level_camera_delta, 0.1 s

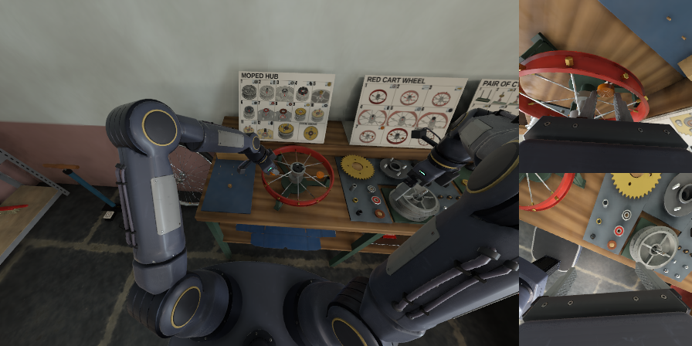R 457 462 302, 0 100 0, 90 0 43, 110. L 62 597 487, 47 86 22, -42 0 91, 30. Base. Head 5 52. Camera 679, 0 79 62, 100 0 0

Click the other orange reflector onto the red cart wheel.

R500500500 L500500500500500500511 B500500500
